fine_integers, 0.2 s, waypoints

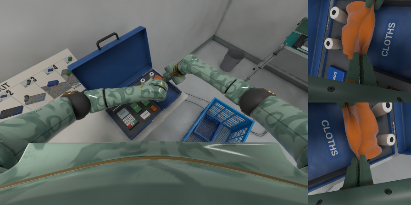R 545 -67 88, 23 46 -86, 62 61 49, 3. L 473 10 89, 56 11 -82, -63 -60 -50, 4. Base. Head 0 63. Camera 96 0 670, 45 0 -89, 0 -100 0
54540,-6726,8757,11001,27722,8215,295,47332,973,8933,-24336,11673,-6737,409,0,0,0,-12,11001

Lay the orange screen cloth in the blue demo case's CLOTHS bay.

54122,-7152,9527,11005,27717,8230,111,46879,597,9643,-24314,11664,-6700,0,-5,-1,-3,-16,10996
